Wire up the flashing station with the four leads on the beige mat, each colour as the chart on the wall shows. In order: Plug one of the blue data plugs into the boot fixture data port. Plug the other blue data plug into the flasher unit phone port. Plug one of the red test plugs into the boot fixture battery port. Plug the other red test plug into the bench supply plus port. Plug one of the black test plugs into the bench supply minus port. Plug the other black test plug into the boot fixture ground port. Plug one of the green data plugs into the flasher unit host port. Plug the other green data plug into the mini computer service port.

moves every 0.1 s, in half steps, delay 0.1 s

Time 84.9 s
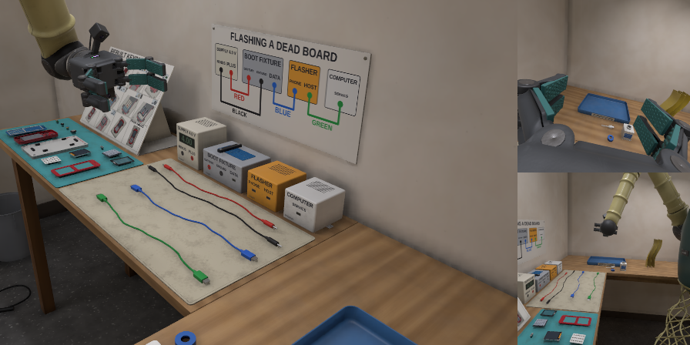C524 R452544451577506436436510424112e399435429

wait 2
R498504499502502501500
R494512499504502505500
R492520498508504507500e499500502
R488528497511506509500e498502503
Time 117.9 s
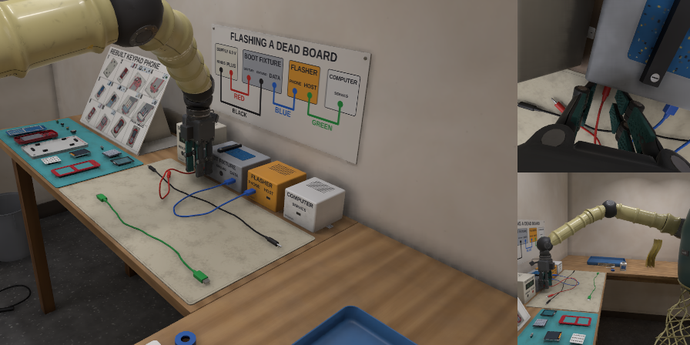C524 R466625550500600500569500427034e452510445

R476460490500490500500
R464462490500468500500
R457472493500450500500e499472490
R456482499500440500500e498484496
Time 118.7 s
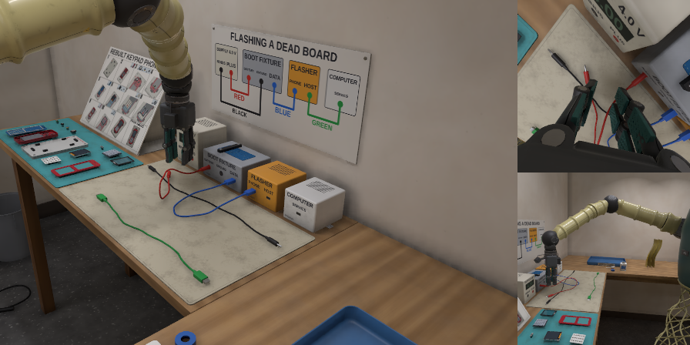C524 R451616548501600500599499483034e452504442

R466516503500458500500
R476524502500474500500
R487520502500488500500
R497510501
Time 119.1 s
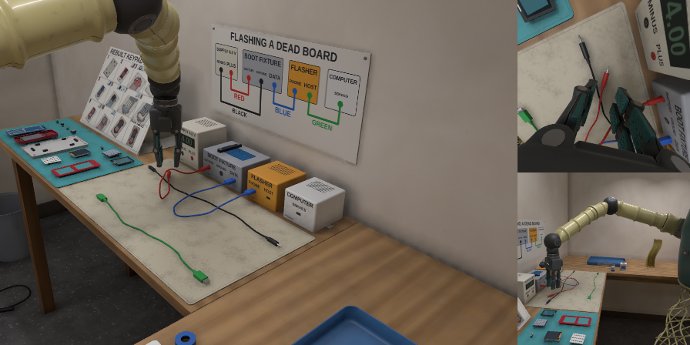C524 R445620549501600500599499510034e452506443

hold
hold
hold
R496504519500500500488
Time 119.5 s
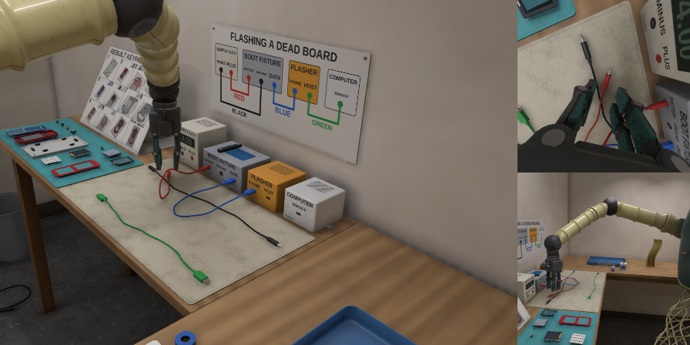C524 R444621549501600500599500511034e452507443

R495508536
R492514549
R494518552500502500500
R495528544
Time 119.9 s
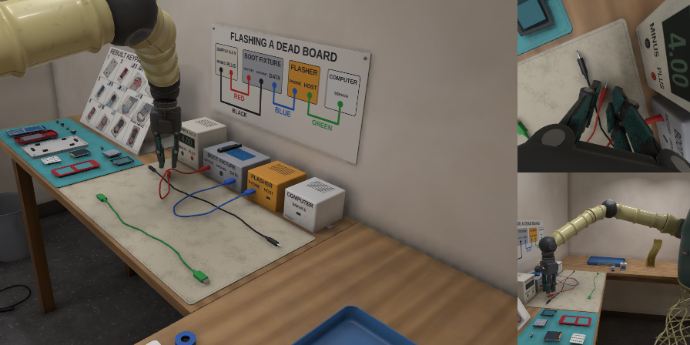C524 R443624559500600499599500511022e447514451

R495536527
R499532506
R502520489
R503510476
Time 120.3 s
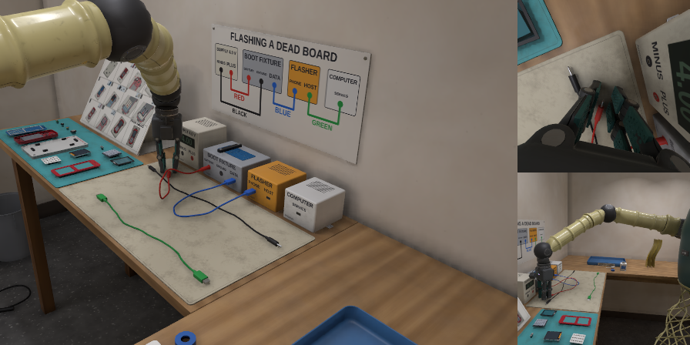C524 R443630562500600499599500511022e445519454

R502504473
R501502471
R502502469
R504502470
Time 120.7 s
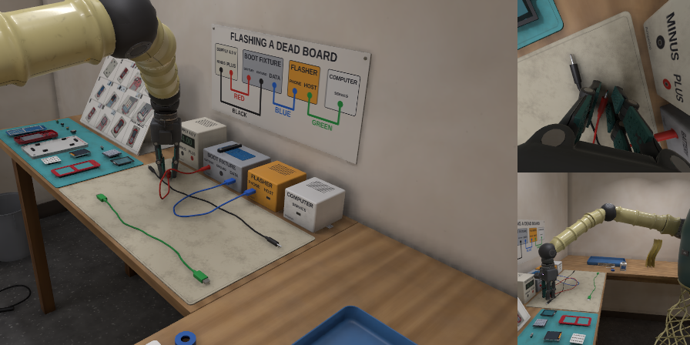C524 R443631555500600500599500511022e449516449

R504504470
R503504472
R503504476
R502504485500500500478
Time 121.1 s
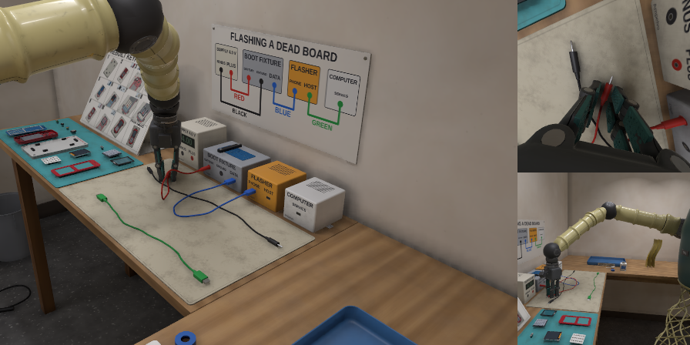C524 R444631550500600500599500511022e452513446

hold
hold
hold
hold
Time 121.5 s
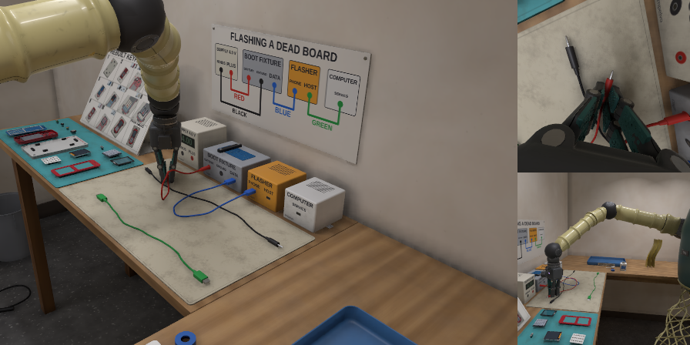C524 R444631549500600500599500510010e452513445

hold
R497482501e495482501
R495460501500506500500
R492454502500528500500
R487464502500552500500
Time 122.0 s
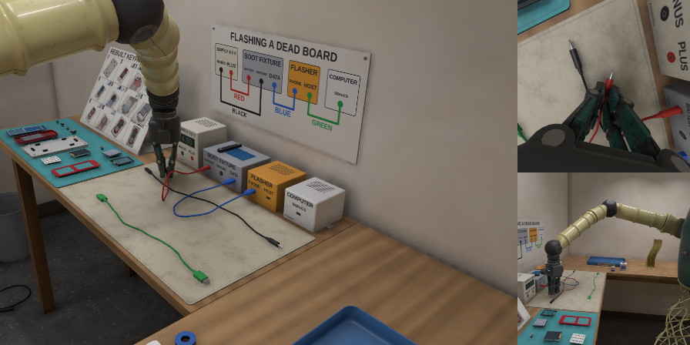C524 R443625549500600500600500501010e451508444

R482478503499564502500
R476490504499566502500
R475498503500566500500
R475504506500564500500
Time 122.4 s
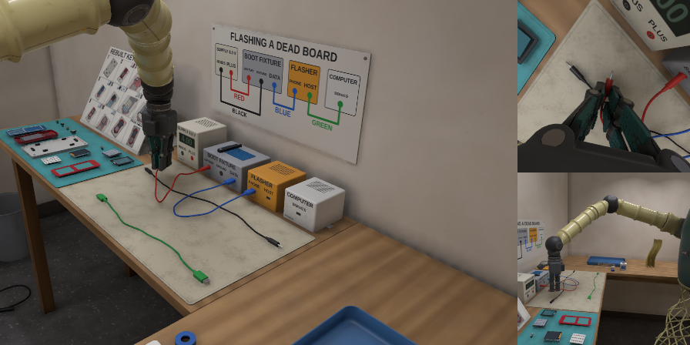C524 R439622549500600500589500454010e447502447

R481510512500556500500
R490514517499544502500e475500527
R507512520500526500500e485512521
R518506520e495518513
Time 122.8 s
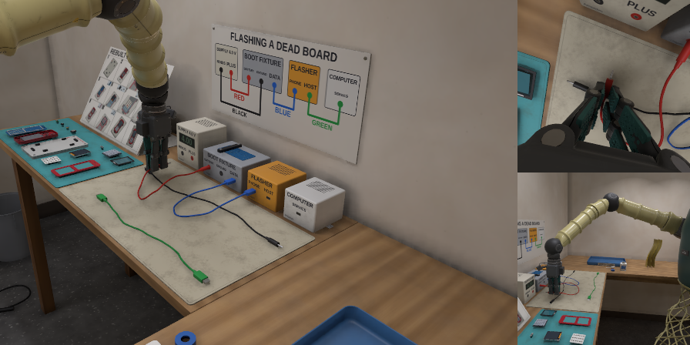C524 R437625553500600500569500428010e442502452

R517504515e498514508
R511500509
R502500504
hold
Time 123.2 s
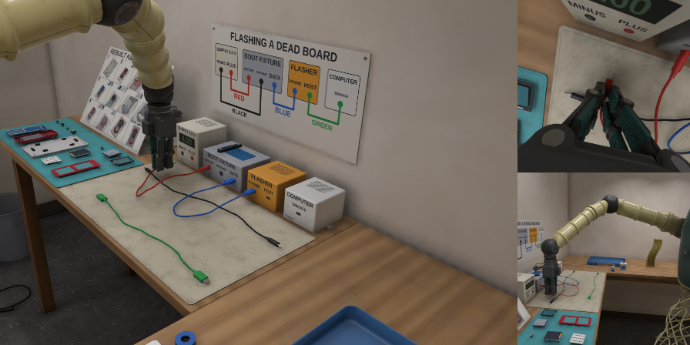C524 R440625555500600500569500427010e442504453

R500500500
hold
R503500502
R516498512
R529500525
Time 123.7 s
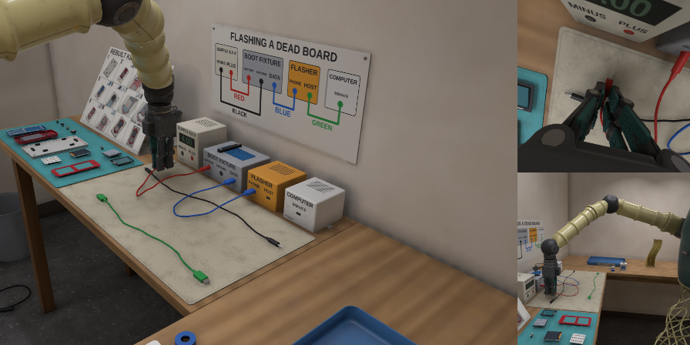C524 R440625556500600500569500427010e442505453

R535500531
R535502528
R526500523
R517498517
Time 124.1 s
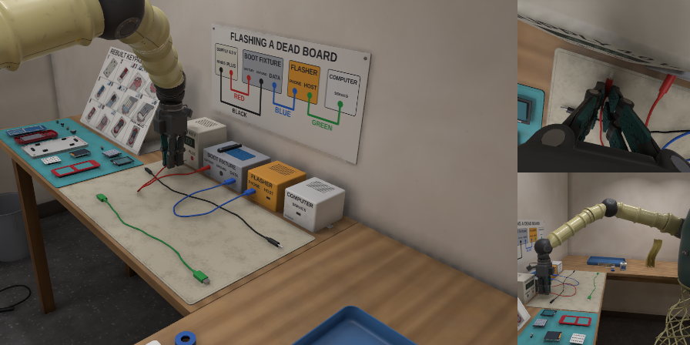C524 R447626561500600500569500427010e442511455

R513498513
R512500512
R508500507
hold
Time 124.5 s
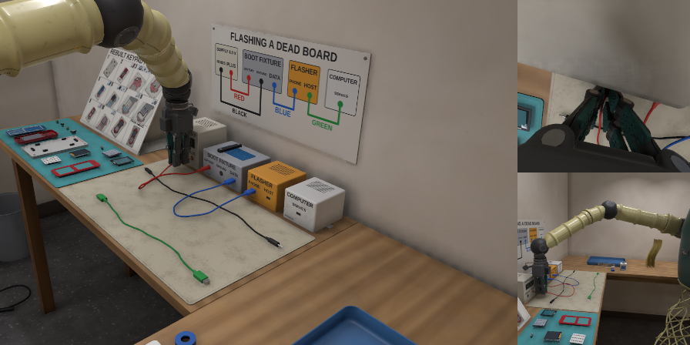C524 R450625564500600499569500427010e441514457

R503500502
hold
R503500502
R506500506
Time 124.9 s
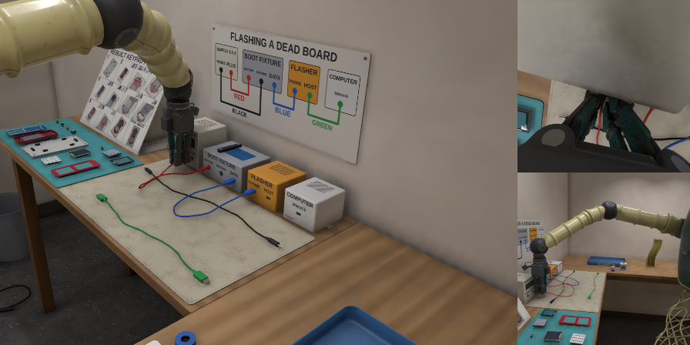C524 R451625564500600500569500427010e441514457

R509500508
R512500512
R513502513
R514502511
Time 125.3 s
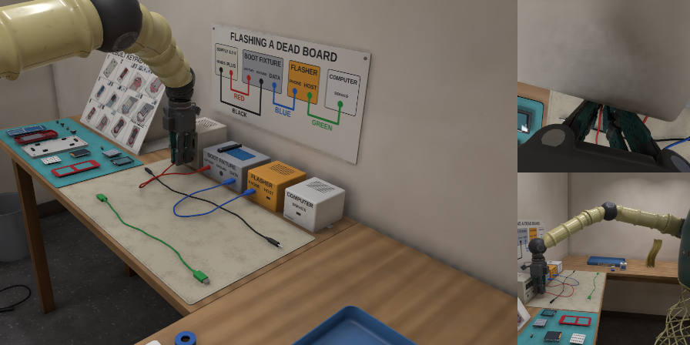C524 R452625566500600499569499427010e440516458

hold
hold
R502500501
R497500498
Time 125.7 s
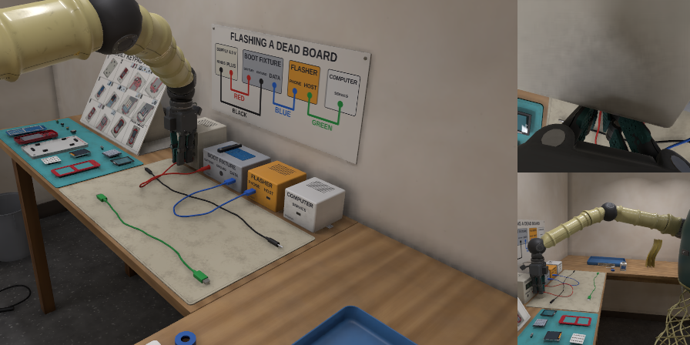C524 R452625566500600499569500427010e440516458

R495500497
hold
hold
R498500496499500502524
hold
